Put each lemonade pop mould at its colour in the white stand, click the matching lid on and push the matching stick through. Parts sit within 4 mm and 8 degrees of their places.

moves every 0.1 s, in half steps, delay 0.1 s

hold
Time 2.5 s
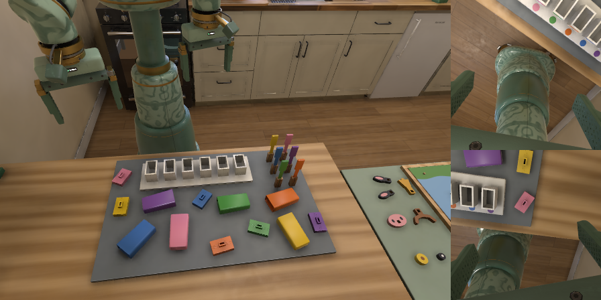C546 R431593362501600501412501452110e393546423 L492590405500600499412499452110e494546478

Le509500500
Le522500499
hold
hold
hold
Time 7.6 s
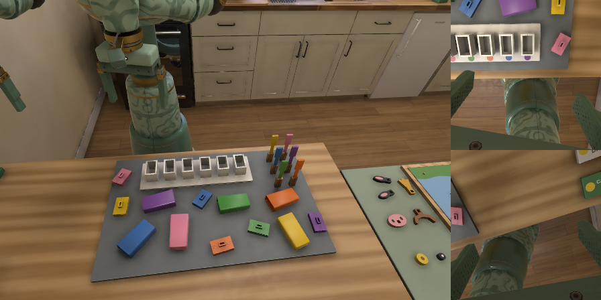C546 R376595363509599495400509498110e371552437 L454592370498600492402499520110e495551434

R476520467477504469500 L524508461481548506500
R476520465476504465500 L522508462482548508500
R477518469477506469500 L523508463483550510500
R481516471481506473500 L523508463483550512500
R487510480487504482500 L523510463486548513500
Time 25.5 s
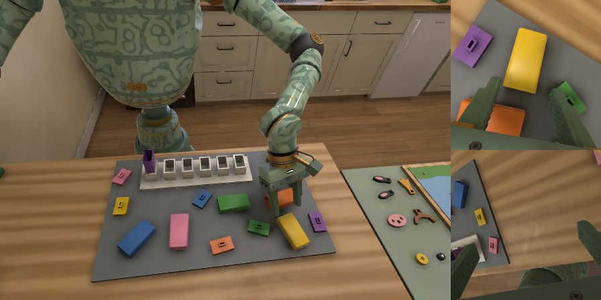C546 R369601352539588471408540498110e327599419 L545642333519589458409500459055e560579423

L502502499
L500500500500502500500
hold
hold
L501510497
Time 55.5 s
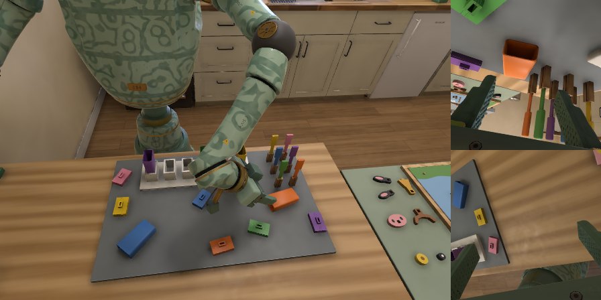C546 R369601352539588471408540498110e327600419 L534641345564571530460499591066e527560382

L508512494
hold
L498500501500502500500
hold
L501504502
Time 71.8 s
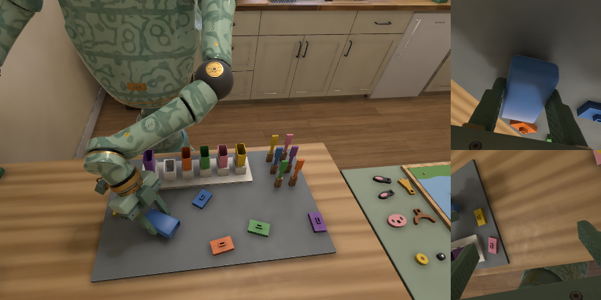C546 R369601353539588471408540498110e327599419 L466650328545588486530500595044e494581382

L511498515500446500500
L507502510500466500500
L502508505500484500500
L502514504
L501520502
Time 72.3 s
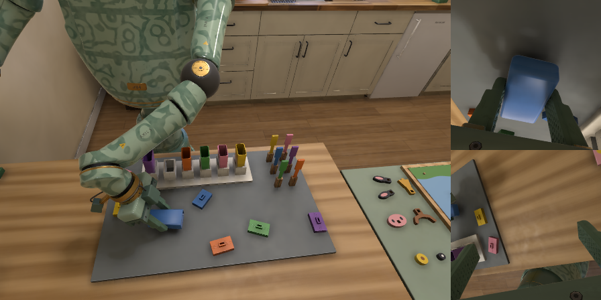C546 R369601353539588471408540498110e327599419 L468652330547588500502500600044e489581382

L500518500
L500510500
hold
hold
L501500502500500500513
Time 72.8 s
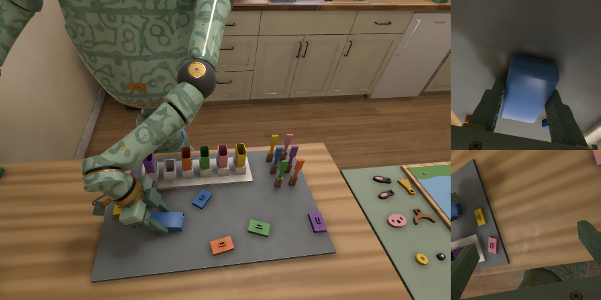C546 R369601353539588471408540498110e327599419 L468654330547588499502500600044e487582383

hold
hold
hold
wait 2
L500500500500500509509
L502502499501500522500
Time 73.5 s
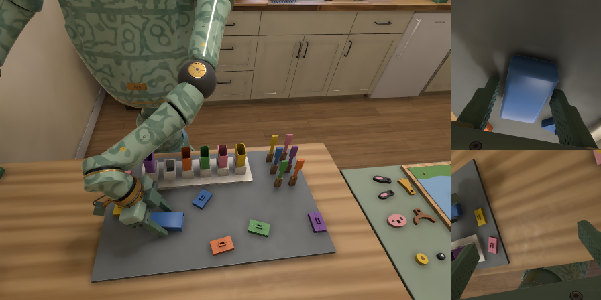C546 R369601353539588471408540498110e327599419 L468654330545590499502500600066e489582383

L509504500501500541500
L513506501502500558500
L513504501503500571500
L513500501502498578500
L513494501501498581500
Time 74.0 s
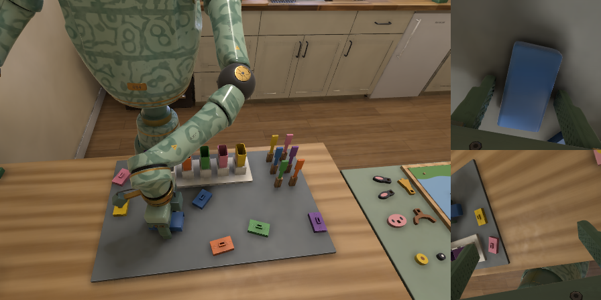C546 R369601353539588471408540498110e327600419 L471655330491600502502499600066e516586388

L515492500500500579500
L517494499499498575500
L514494498499498566500
L511496500500498548500
L504498500500498530500
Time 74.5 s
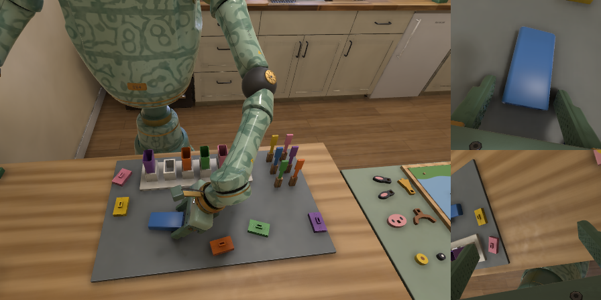C546 R369601353539588471408540498110e327600419 L474653330434575502502500600066e526593397

L503500501500500515500
hold
hold
hold
L496496502
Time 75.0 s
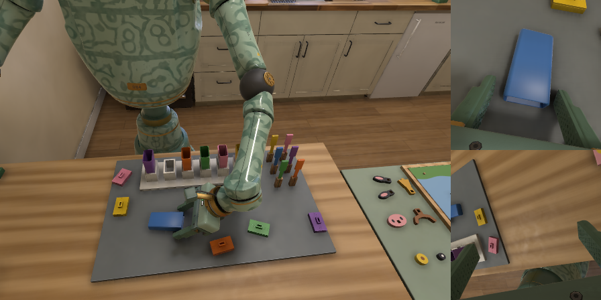C546 R369601353539588471408540498110e327599419 L475653330429570502502500600066e525594398

hold
hold
hold
L500498500502500499476
hold
hold
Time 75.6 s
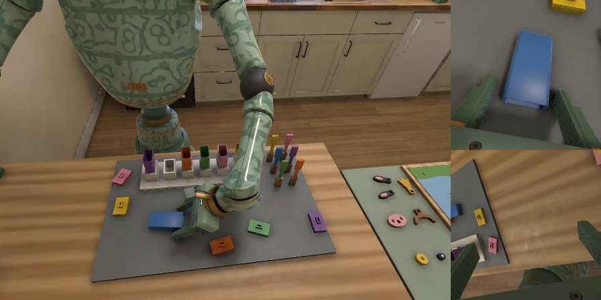C546 R369601353539588471408540498110e327599419 L474653330429571502502499600045e525593397

hold
L501492502
L501480502500500500496
L500456504500500496500
L499428513501500488500
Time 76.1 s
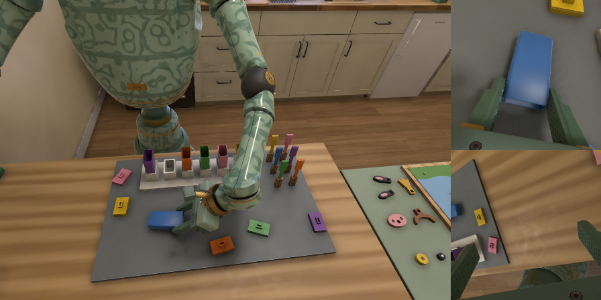C546 R369601353539588471408540498110e327600419 L474648330430572502502499600046e528592398

L497408532504500474500e564454506
L495398553507500457500
L493400569510500443500
L494410579512500433500
L495434583513500431500
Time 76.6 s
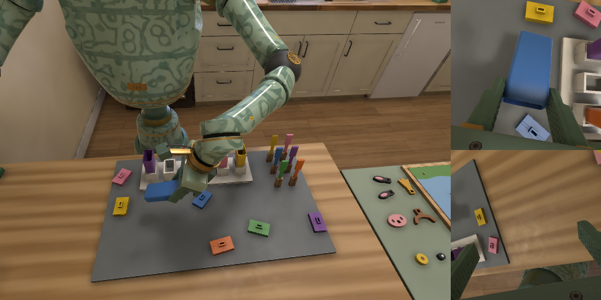C546 R369601353539588471408540498110e327600419 L473625343461592505499494600046e541574395

L495460583513502431500
L495478583515504430500
L496490580516504432500
L498504569512504440500
L499520553509504452500
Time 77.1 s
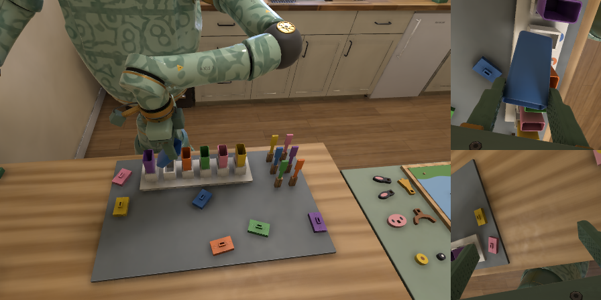C546 R369601353539588471408540498110e327599419 L473618365524596515495485599046e525556380

L499528533507502471500
L500528515503500488500
L500520504501500497500
hold
L500502500
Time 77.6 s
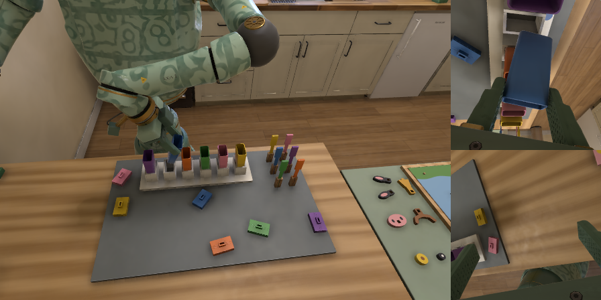C546 R369601353539588471408540498110e327599419 L473624371541589519493483598046e518557378

hold
hold
L493498490499498498500
L489500481
L491506484499500498500
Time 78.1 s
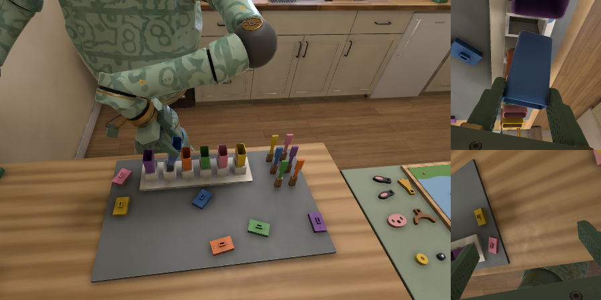C546 R369601353539588471408540498110e327599419 L471624369542589519492483598046e516557377

L495514494
L499516498
L501514502
L504508498
L506502495499498498500
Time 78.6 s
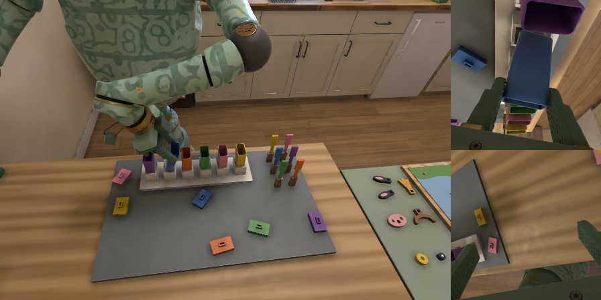C546 R369601353539588471408540498110e327600419 L471628367542589518492483598046e515559377

L503498497498498496500
L498498501496498491500
L489502505491498480500
L479510507489498470500
L475520509487498466500
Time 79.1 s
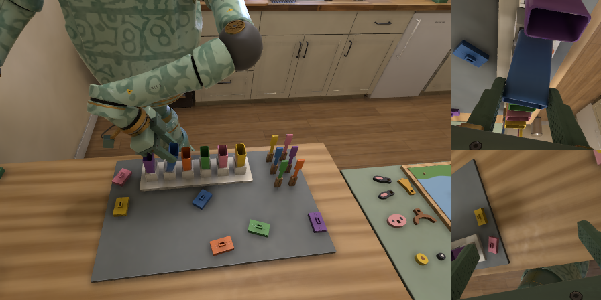C546 R369601353539588471408540498110e327599419 L469629368554583515488490599046e505557375

L478526510486498469500e415510496
L485528507489500476500e438520504
L492526506494500487500
L497516503498500495500
hold
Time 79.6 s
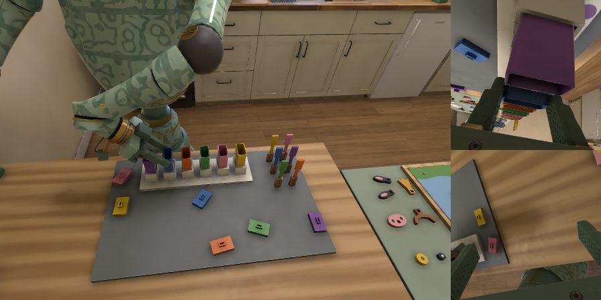C546 R369601353539588471408540498110e327599419 L466635370569572509486500599046e490561375

hold
L500500500501500502513
hold
hold
L500500500498500501500
hold
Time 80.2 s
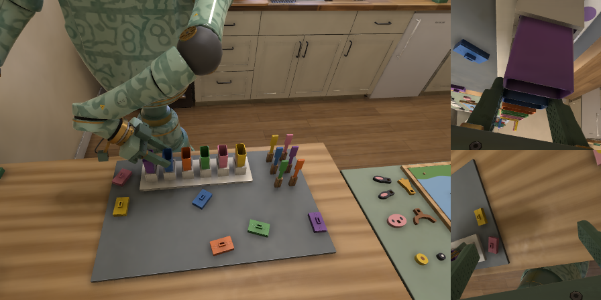C546 R369601353539588471408540498110e327599419 L466635370569572509486500599046e490561375

hold
L501498502
L501486502
L497468499
L488446488500500509500
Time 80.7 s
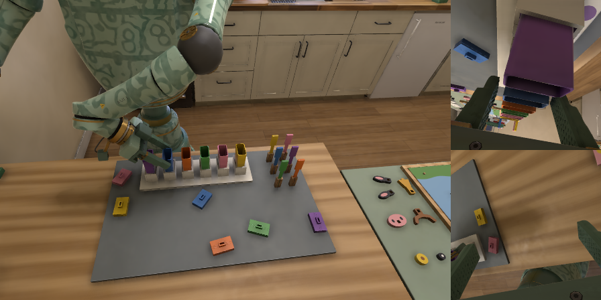C546 R369601353539588471408540498110e327599419 L465632369569572509486501599059e490558374

L474430476497502519505
L453440453496502535500
L430460432495502553508e540514502
L416490415494502564500e538558507
L414520411493502567505
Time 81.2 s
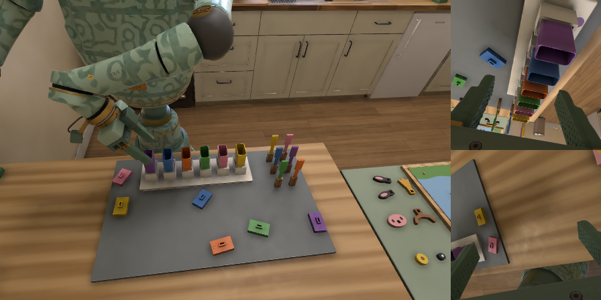C546 R369601353539588471408540498110e327600419 L452619358542590505488500599068e498556374

L426550422491502559500
L439572437493502547500
L462582464494502531500
L482582484496502515500
L494564496
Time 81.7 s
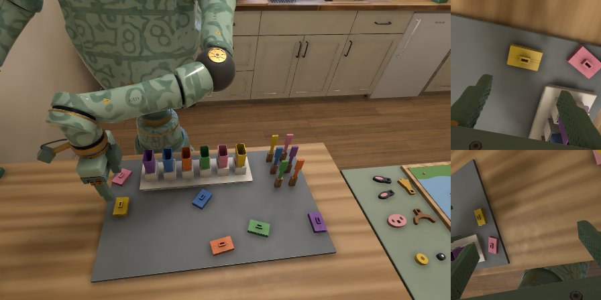C546 R369601353539588471408540498110e327600419 L436637341501600501490499600073e497576380

L498540501
L501520502
hold
hold
hold
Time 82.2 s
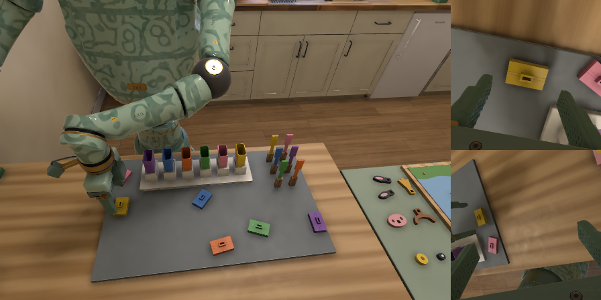C546 R369601353539588471408540498110e327600419 L436643341500600501490499600073e496579381

L501510502498500501500
L499524503
L499540503
L501552502
L501544502
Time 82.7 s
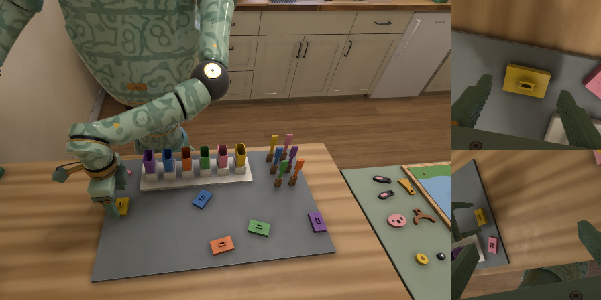C546 R369601353539588471408540498110e327600419 L436653341500600500490500600073e494583383

L500528500
L500514500
L501504502
hold
hold
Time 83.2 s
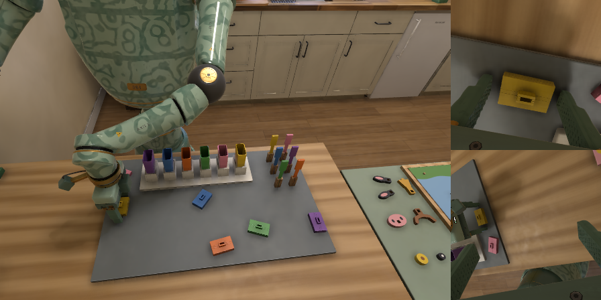C546 R369601353539588471408540498110e327600419 L436655341500600500490500600073e493585384

L500498500501500502473
hold
hold
hold
L500498500
L500486500
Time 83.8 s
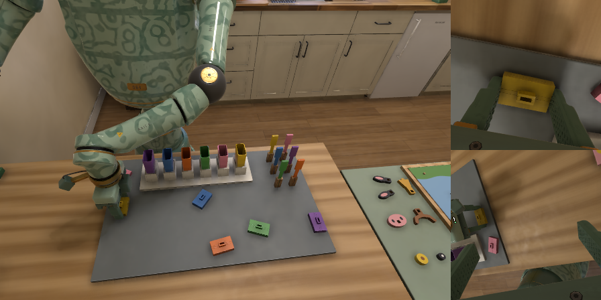C546 R369601353539588471408540498110e327600419 L436655341499600500490500600053e493585384

L503468501
L514440507
L531418515502500504500
L559404524502500505500
L586402536505500506500
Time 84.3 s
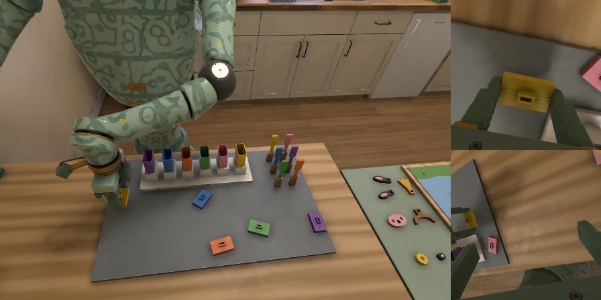C546 R369601353539588471408540498110e327600419 L441640343497600500490500600053e507578381

L606420547509500509500
L615446552509500509500
L618472553507500510500
L618490554507500510500
L618498554507500510500
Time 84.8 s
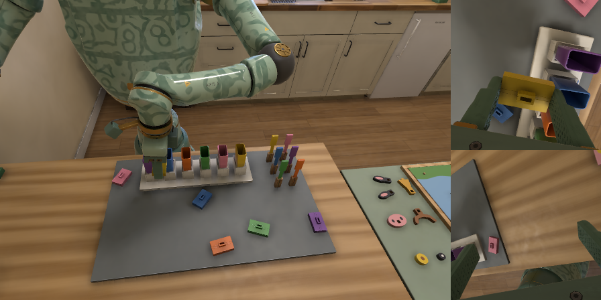C546 R369601353539588471408540498110e327600419 L470625355488599504491495599053e541572394

L620500554507500510500
L620500554507500510500
L617500551507498510500
L609500548506498508500
L596500543505500506500
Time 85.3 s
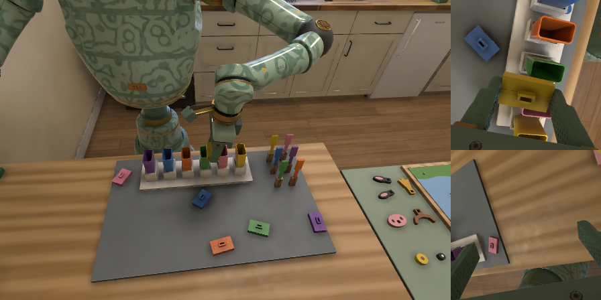C546 R369601353539588471408540498110e327600419 L505625370478597509491488599053e564565420

L571498532502500505500
L546500519502500504500
L520506511
L505510502
hold
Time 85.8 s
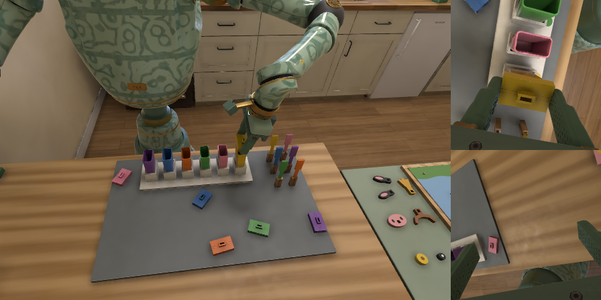C546 R369601353539588471408540498110e327600419 L516626375475596511491486599053e569561429

hold
hold
L504510505501498502500
L507518506500498504500
L506518504
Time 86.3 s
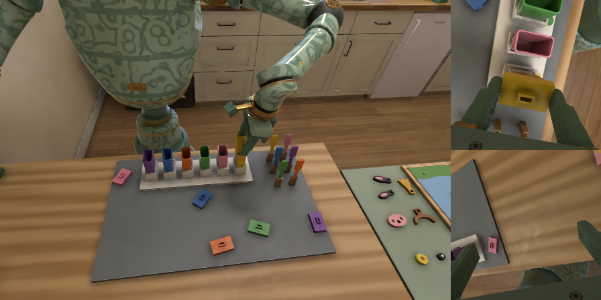C546 R369601353539588471408540498110e327600419 L517628376474596511491486599053e569561430

L501514502
L496508502
L493502503
L494500505
L494500507498498496500
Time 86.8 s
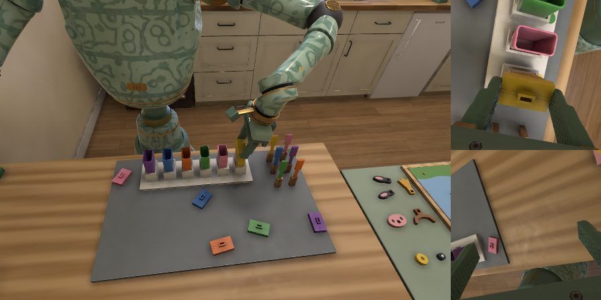C546 R369601353539588471408540498110e327600419 L516631376473596511491486599053e569562430

L496504506495498485500
L497506503490498474500
L498506501488498468500
L498506501488500468500
L502506499492500482500
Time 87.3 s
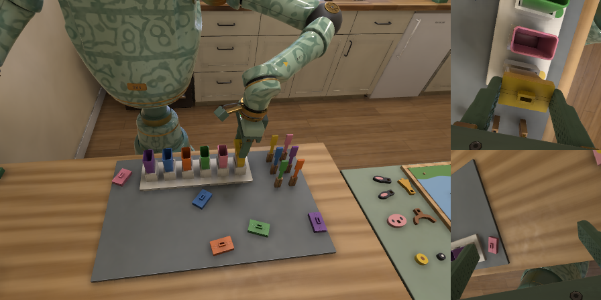C546 R369601353539588471408540498110e327600419 L516632377493600503487496599053e568564428

L503504497
L504502498
L502500499500500500500
hold
hold
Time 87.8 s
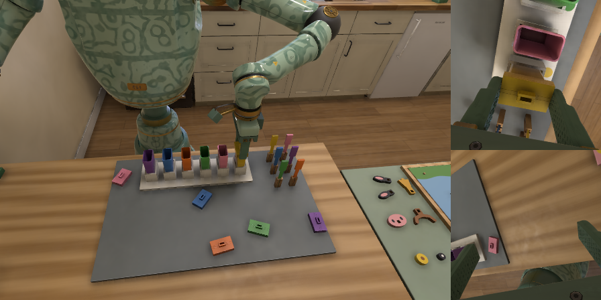C546 R369601353539588471408540498110e327600419 L516633376498600500487500599053e567564427

L499508503500500500490
L499516503
L499520503
L499526503
hold
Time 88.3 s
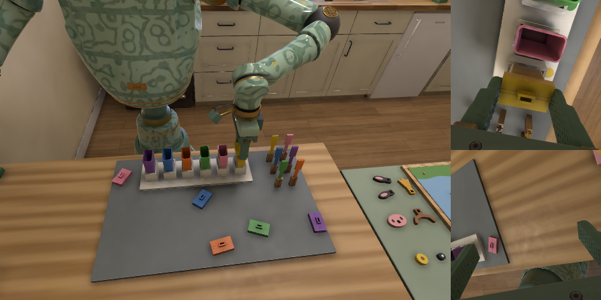C546 R369601353539588471408540498110e327600419 L516634376498600499487501599053e567565427

L499522503503500501500
L499510503
L500500504
L499498503
hold
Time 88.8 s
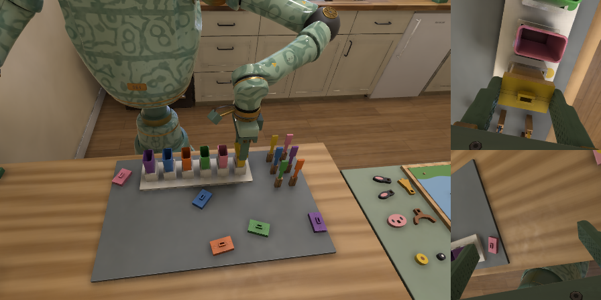C546 R369601352539588472408540499110e327600419 L516634376498600500487500599053e567564427

hold
hold
L501500502500500500513
hold
hold
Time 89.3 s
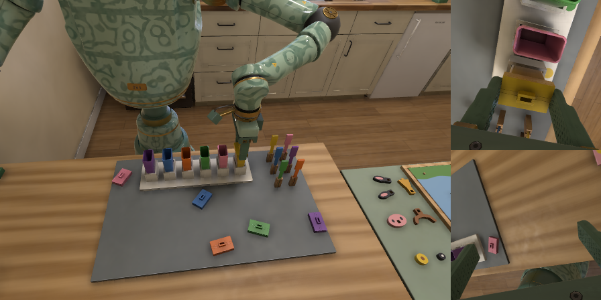C546 R369601353539588471408540498110e327599419 L516634376498600500487500599066e567564427

hold
L500496500
L500486500
L499472498500498500500
L501460488500492500500
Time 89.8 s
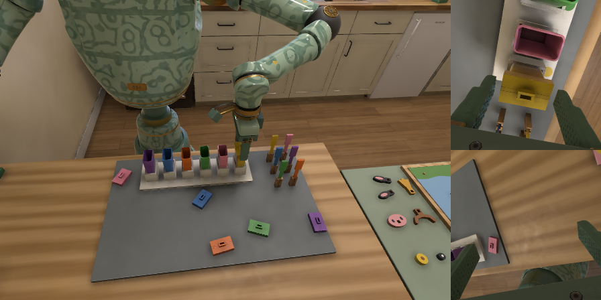C546 R369601353539588471408540498110e327600419 L516631376498600500486500599066e568563427

L507458471500480500500
L515472445502462499500
L520490421502446499503
L521502405499436498500
L525508399499430498504
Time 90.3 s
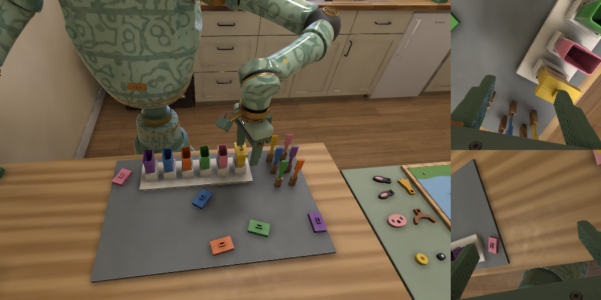C546 R369601353539588471408540498110e327600419 L520625359499600500449499586069e563564418

L526526396499428498500
L528548396499428498500
L526568401499432498500
L523574413499440498500
L516558438498456496500
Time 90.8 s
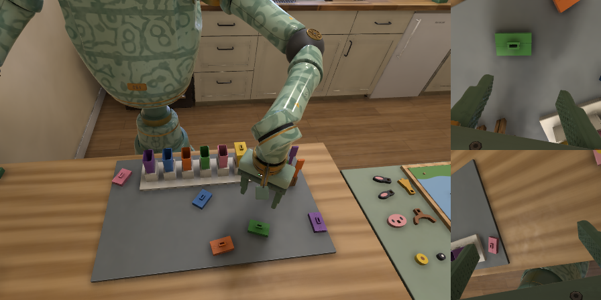C546 R369601352539588471408540498110e327600419 L527638332499600502408498538071e548572400

L510536463497472497503
L506518484
L503506497497496499500
hold
hold
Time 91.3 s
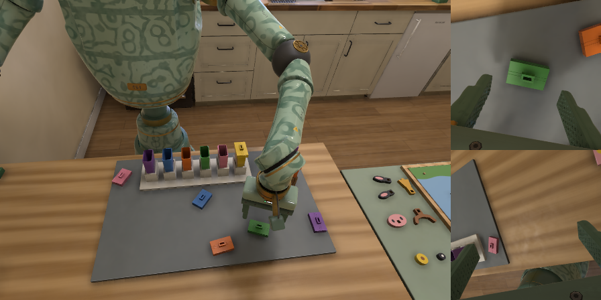C546 R369601353539588471408540498110e327600419 L528643327500600500403500525074e543574397

hold
hold
L498510501
L498522501
L498540501
L496550502
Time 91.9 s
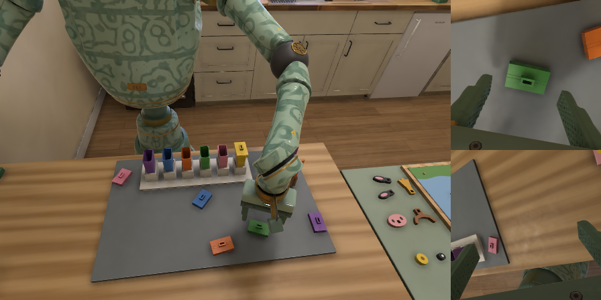C546 R369601353539588471408540498110e327600419 L527648327500600500403500526074e541576396

L498544501
L500528500
L500514500
hold
hold
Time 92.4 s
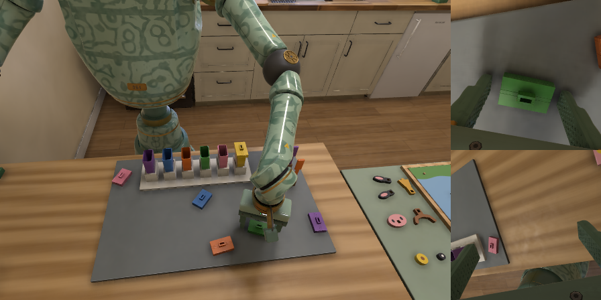C546 R369601353539588471408540498110e327600419 L527656327500600500403500525074e538580396

L501498502
L501498502500500500472
hold
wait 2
L500496500
L500486500
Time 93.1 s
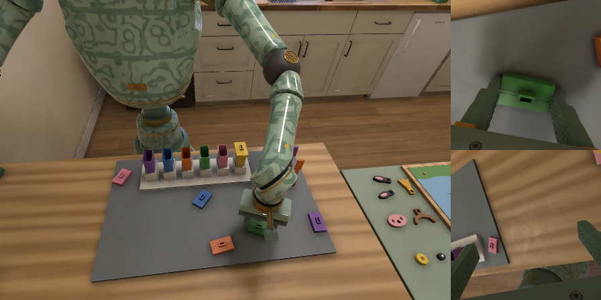C546 R369601353539588471408540498110e327600419 L527655327500600500403500525053e539579396

L499470503498502501504
L490440511499510503500
L480416524498520505500
L459402547495538509500
L441402568494554511500e562456547
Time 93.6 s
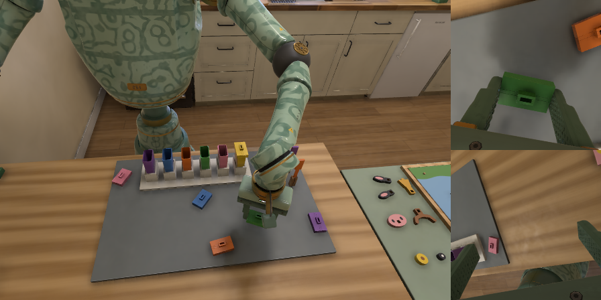C546 R369601352539588471408540498110e327600419 L524641331497600498407498536053e549573402

L428422585495566513500
L420446595497574517500
L415472599499576518500
L419490598501574517500
L423498593504568518500
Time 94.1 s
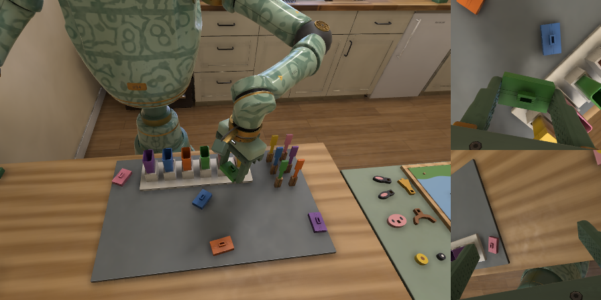C546 R369601353539588471408540498110e327600419 L504625355483599499448492585053e559568413

L431498586505562515500
L449498562503546512500
L468500541503530507500
L485506520502514504500
L494510507501504502500
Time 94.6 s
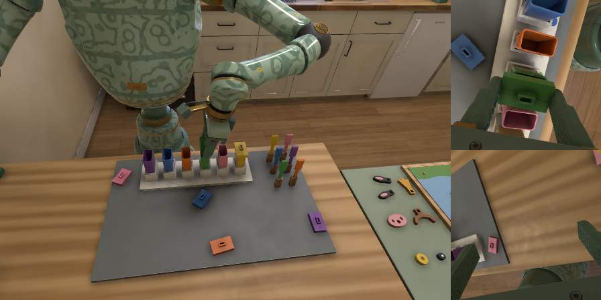C546 R369601353539588471408540498110e327599419 L490625372475596511490487599053e559571414

hold
L502502499
hold
L500500500
hold
L505508502
